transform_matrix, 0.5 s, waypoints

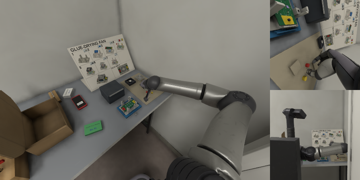R 527 -338 31, 12 -43 -89, 97 26 0, 13, tips 13 22 104, 13 57 105, 5 36 62, -8 34 55. Base. Head -27 44. Camera 123 -40 513, 64 -33 -70, -46 -89 0
matrix: -0.229 0.966 0.116 0.527 0.863 0.257 -0.435 -0.338 -0.450 0.000 -0.893 0.031; gripper: 0.013; thumb: 0.013 0.022 0.104; index: 0.013 0.057 0.105; middle: 0.005 0.036 0.062; ring: -0.008 0.034 0.055
base: 0.000 0.000 0.000
head: -0.477 0.770

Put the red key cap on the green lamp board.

matrix: -0.233 0.965 0.123 0.529 0.861 0.263 -0.436 -0.339 -0.453 0.004 -0.892 0.016; gripper: 0.011; thumb: 0.013 0.024 0.103; index: 0.013 0.055 0.104
base: 0.000 0.000 0.001
